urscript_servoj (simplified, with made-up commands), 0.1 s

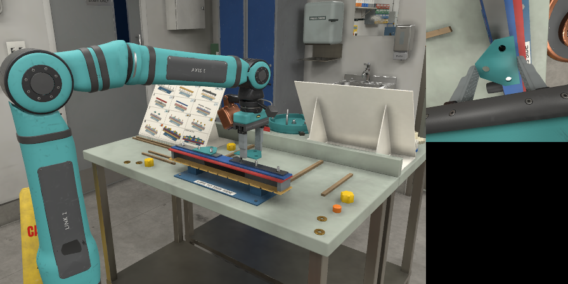R joints 28 -7 106 0 81 -104, 518 -247 122, 0 0 -100, -97 26 0, 63. Base. Camera -461 -635 477, 85 44 -30, 46 -89 -3
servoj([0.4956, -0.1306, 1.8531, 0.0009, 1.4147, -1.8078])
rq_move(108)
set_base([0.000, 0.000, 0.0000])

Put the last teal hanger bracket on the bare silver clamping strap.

servoj([0.4963, -0.1294, 1.8606, 0.0011, 1.4065, -1.8086])
rq_move(131)
set_base([0.000, 0.000, 0.0001])
